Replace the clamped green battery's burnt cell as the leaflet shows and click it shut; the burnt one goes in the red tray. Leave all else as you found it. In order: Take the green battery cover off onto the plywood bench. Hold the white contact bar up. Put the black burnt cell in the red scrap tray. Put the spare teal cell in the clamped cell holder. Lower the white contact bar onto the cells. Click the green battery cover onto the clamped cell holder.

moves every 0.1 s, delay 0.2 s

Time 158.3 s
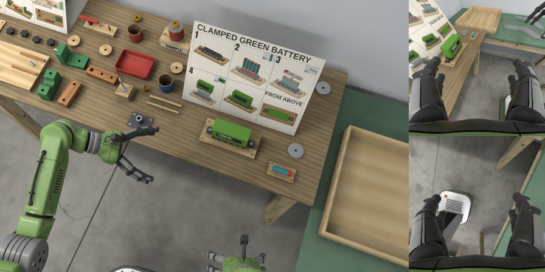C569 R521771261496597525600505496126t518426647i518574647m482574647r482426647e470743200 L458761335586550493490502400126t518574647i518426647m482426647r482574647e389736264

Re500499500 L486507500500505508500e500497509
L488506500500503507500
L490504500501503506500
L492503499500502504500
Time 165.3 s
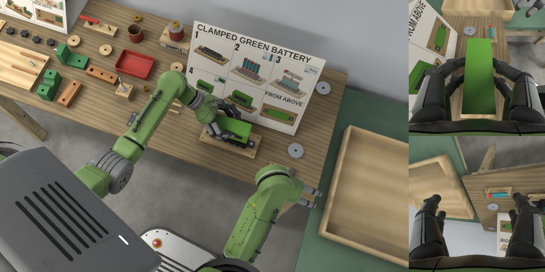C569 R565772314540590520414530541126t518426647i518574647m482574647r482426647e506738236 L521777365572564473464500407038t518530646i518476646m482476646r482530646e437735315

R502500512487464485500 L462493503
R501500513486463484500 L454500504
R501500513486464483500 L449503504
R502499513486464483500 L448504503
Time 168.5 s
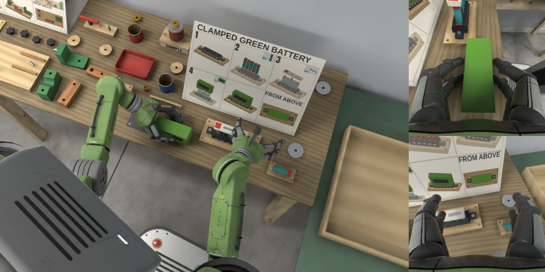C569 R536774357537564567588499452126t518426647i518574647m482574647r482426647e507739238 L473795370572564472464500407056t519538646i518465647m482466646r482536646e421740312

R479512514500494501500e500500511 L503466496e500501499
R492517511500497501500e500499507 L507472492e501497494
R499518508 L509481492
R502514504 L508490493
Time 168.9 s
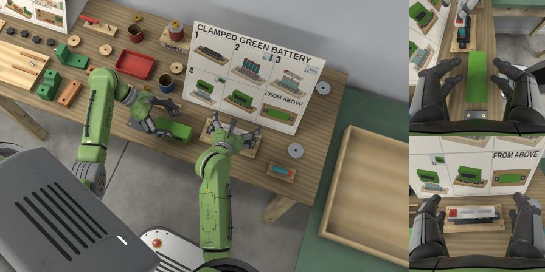C569 R523778364529564571593499463126t518426647i518574647m482574647r482426647e507739243 L472781370571564473464501407056t519536647i518464646m482464646r482536646e421739309

L504496496
hold
R500499499
hold
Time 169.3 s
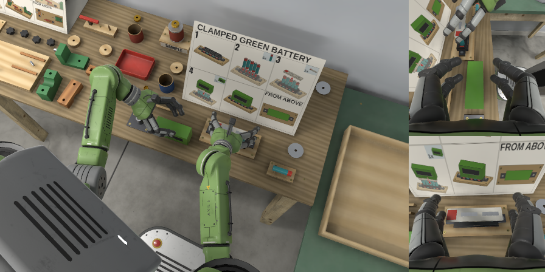C569 R524783366528564571593500464126t518426647i518574647m482574647r482426647e507739244 L475778367571564472464500407056t519536647i518464646m482464646r482536646e422738308

hold
hold
R501500499
hold
hold
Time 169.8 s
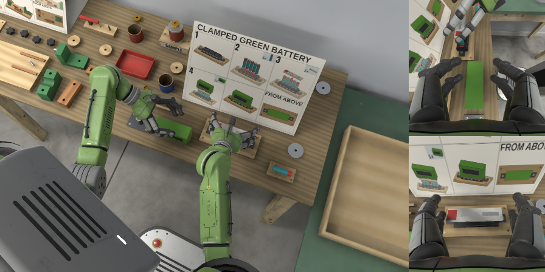C569 R524783366528564571593500464126t518426647i518574647m482574647r482426647e507739244 L474778368572564472464500407056t519536647i518464646m482464646r482536646e422738308

hold
Rm500499499r500501499
hold
Rm500498500r500502500
Rm500495500r500505500
hold
Rm500495500r500505500
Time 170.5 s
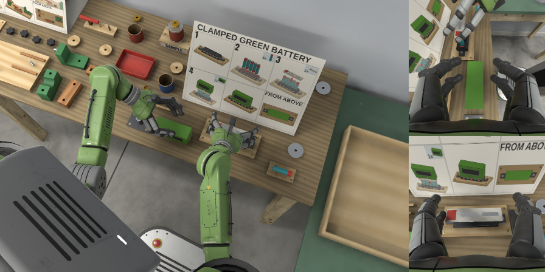C569 R524783366528564571593500464126t518426647i518574647m482572646r482428646e507739244 L474778368572564472464500407056t519536647i518464646m482464646r482536646e422738308

Rm500494500r500506500
Rm500494500r500507500
Rm500494500r500507500
Rm500495500r500507500
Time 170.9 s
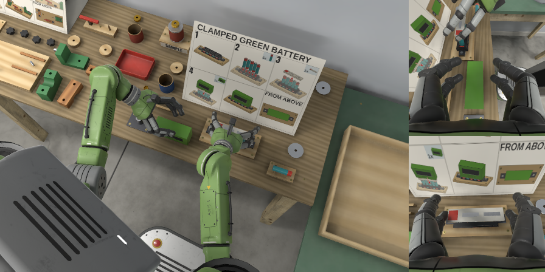C569 R524783366528564571593500464126t518426647i518574647m482564647r482435646e507739244 L474778368572564472464500407056t519536647i518464646m482464646r482536646e422738308

Rm500492501r500510501
Rm500489501r500513501
R501497498m500487501r500516502
R501490498m500485502r500518502
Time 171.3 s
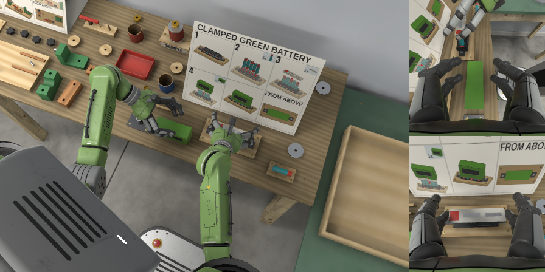C569 R524783366528564571593500464126t518426647i518574647m482563646r482437646e507739244 L474778368572564472464500407056t519536647i518464646m482464646r482536646e422738308

R500482498m500483502
R500479493m500482502r500518502
R501481485500501500500 L502499498
R501490470500502500500 L510499498
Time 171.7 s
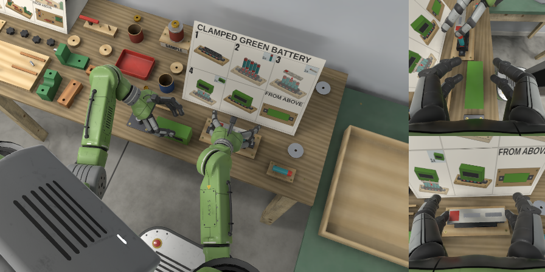C569 R524778366528564572593500464126t518426647i518574647m482562646r482438646e507738243 L474778368572564472464500407056t519536647i518464646m482464646r482536646e422738308

R501499457500504500500 L521499498
R502503449500505500500 L535499498
R502504446500505500500 L546499497
R502504445500505500500 L552499497501499500500
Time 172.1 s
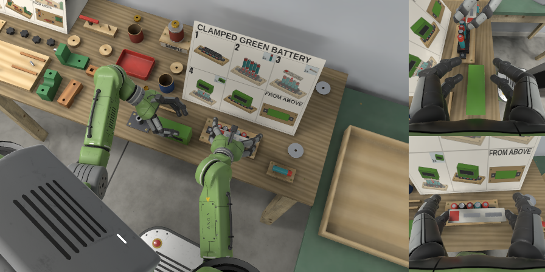C569 R524775352531564570592500460126t518426647i518574647m482562646r482438646e508737227 L481778367571564472463500407056t519536647i518464646m482464646r482536646e424738309

R502504445500505500500 L553500498
R501504445500505500500e512493451 L552499498e509498504
R501504445500505500500 L548499498
R501504446500505500500 L538499498500499500500
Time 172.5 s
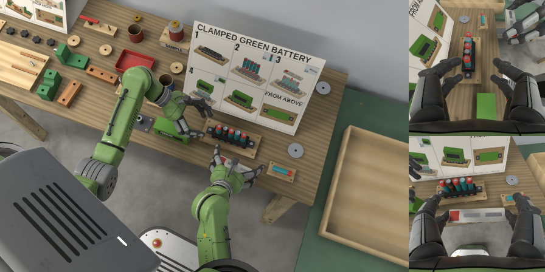C569 R525776328535564568589500453126t518426647i518574647m482562646r482438646e511732206 L503778366571564472464500407056t519536647i518464646m482464646r482536646e431737312

R501504449500504500500 L526498499
R501503460500503499500 L512499499
R501502473500503499500 L503499499
R500501486
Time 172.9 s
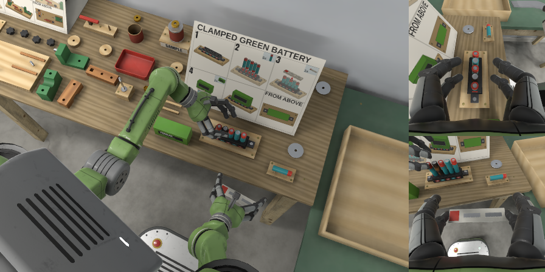C569 R525778306539565565586501448126t518426647i518574647m482562646r482438646e521724190 L518778366571565472464499407056t519536647i518464646m482464646r482536646e436736315

hold
hold
hold
hold
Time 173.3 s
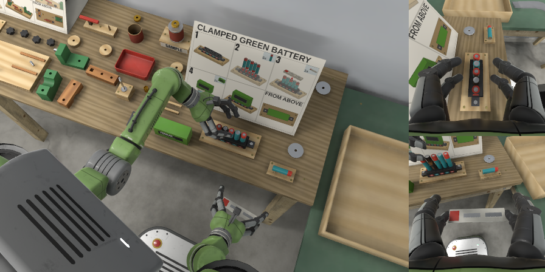C569 R526778300541564565584500446126t518426647i518574647m482562646r482438646e525722189 L519778365571564473465500406056t519536647i518464646m482464646r482536646e436736315

hold
Re502515499
R498500500
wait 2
R499499499
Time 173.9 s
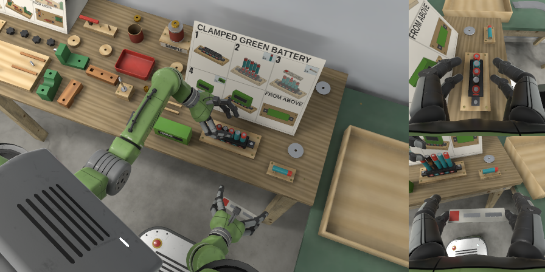C569 R526779301541564565584500446126t518426647i518574647m482562646r482438646e525723189 L518778365572564473465500406056t519536647i518464646m482464646r482536646e436736315

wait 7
L499499500
hold
hold
hold
L496505500
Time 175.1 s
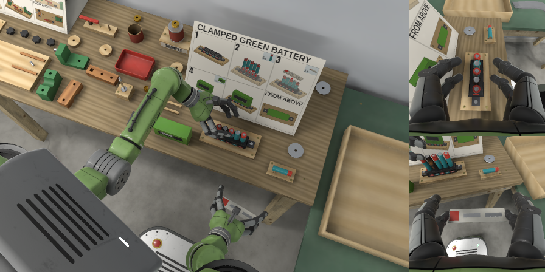C569 R525778301541564565584500446126t518426647i518574647m482562646r482438646e526723189 L518778366572564473465500406056t519536647i518464646m482464646r482536646e436736315

L492512502
L489520503
L488526504
L490526503
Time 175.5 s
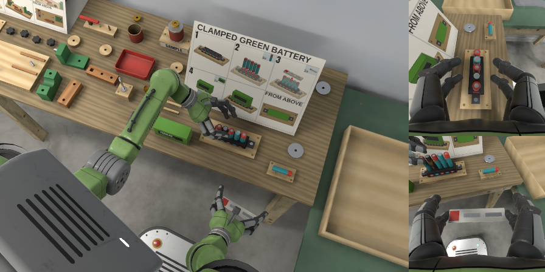C569 R525778301541564565584500446126t518426647i518574647m482562646r482438646e526723189 L516783367572564473465500406056t519536647i518464646m482464646r482536646e435737316

L494523501
L497518500501500500500
L498514500
L499507499
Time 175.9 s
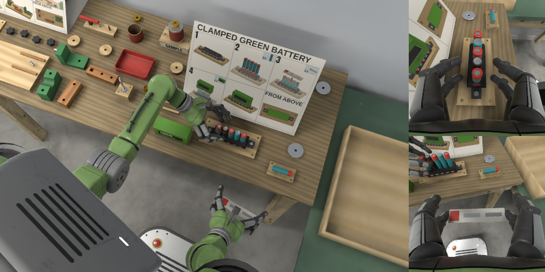C569 R525778301541564565584500446126t518426647i518574647m482562646r482438646e526723189 L513793368572564473464500407056t519536647i518464646m482464646r482536646e435738317

hold
hold
hold
Lt500481500i500511501
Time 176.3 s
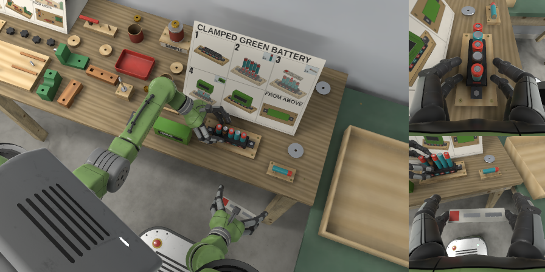C569 R525778301541564565584500446126t518426647i518574647m482562646r482438646e526723189 L513795368572564473464500407056t519536647i518464646m482464646r482536646e435738317

Li500510501
Lt500481499i500510501
Lt500490499i500511500
Li500512500
Li500512499
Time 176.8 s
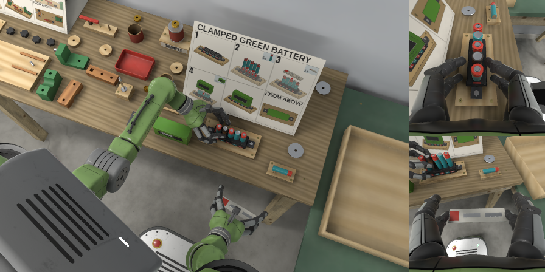C569 R525778301541564565584500446126t518426647i518574647m482562646r482438646e526723189 L513795368572564473465500407026t519516647i518474648m482464646r482536646e435738317

Lt499497500
Lt499496500i500507498
Lt498495500i500510497
Lt499494499i500513496
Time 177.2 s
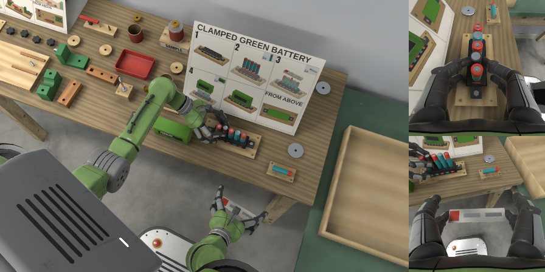C569 R525778301541564565584500446126t518426647i518574647m482562646r482438646e526723189 L513795368572564473465500407015t518514647i518483648m482464646r482536646e435738317

Lt500493498i500515495
Lt501491496i500516494
L499499500t502490494i500517493
L499492500
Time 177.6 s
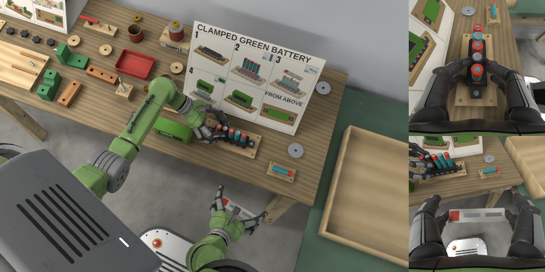C569 R525778301541564565584500446126t518426647i518574647m482562646r482438646e526723189 L513795368572564473464500407013t518515648i518485647m482464646r482536646e435738317

L500484500
L500476499
L499469498
L499462499500501500500
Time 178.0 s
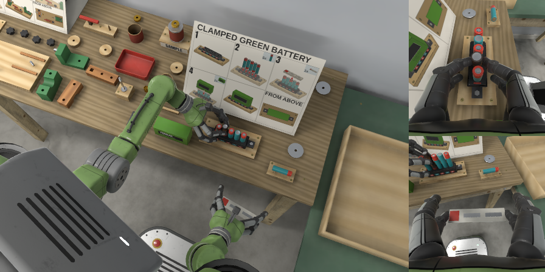C569 R525778301541564565584500446126t518426647i518574647m482562646r482438646e526723189 L513791368572565473465500406013t519514646i518486647m482464646r482536646e435737316

L497460502501502500500
L491467511505506501500
L483477521510511503500
L475483532515516504500
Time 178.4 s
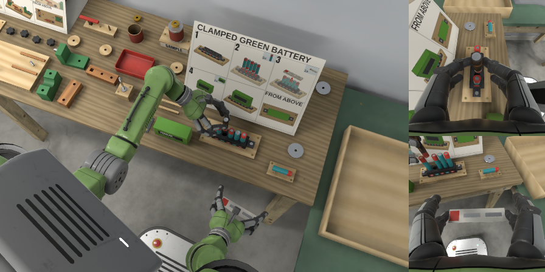C569 R525778301541564565584500446126t518426647i518574647m482562646r482438646e526723189 L512775369571565473463502407013t519514646i518486647m482464646r482536646e435734317

L470485538519520505500
L468484540520521506500
L467484540521521506500
L467486539521521506500
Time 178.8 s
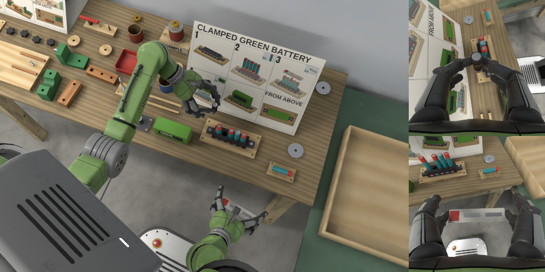C569 R525778301541564565584500446126t518426647i518574647m482562646r482438646e526723189 L501768383560576474440520422012t519514646i518486647m482464646r482536646e436727330

L467489537521521506500
L466493536521521506500
L465497534521521506500
L464502533522520506500
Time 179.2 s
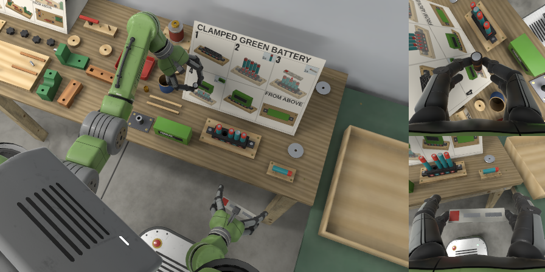C569 R525778301541564565584500446126t518426647i518574647m482562646r482438646e526723189 L487763401546587482418534454012t519514646i518486647m482464646r482536646e435720340

L464506531522520506500
L463510528522521506500
L462514526522521506500
L461519525522521506500
